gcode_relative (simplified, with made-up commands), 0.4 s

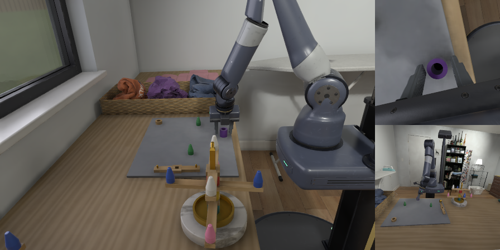R 355 -160 34, 0 -34 -94, -100 -1 0, 45. Camera 422 775 524, 8 -89 -44, -100 -6 -5

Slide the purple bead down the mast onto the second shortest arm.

G91 G1 X-0.1 Y-0.5 Z-0.1 A0.0 B0.0 C0.3 S19.8
